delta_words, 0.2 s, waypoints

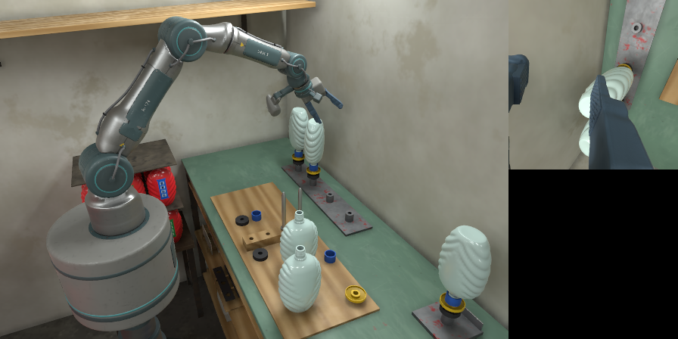R 211 526 1302, 43 87 26, -88 47 -11, 74. Base. Camera 867, -2 49 87, 100 5 0

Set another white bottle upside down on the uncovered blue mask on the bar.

R left 21 up 6 away 24 tipaway 3 cw 11 tipleft 14 B500500500
